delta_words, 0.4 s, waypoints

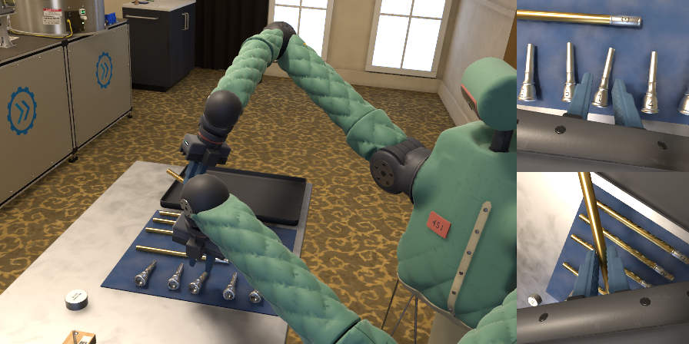R -131 556 1126, -35 94 2, 80 29 53, 12. L -80 622 883, -5 93 36, 94 17 -29, 26. Camera 679, 3 42 91, 100 -6 0

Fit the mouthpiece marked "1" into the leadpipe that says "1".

R right 0 tipaway 0 close 12 L down 37 away 4 cw 2
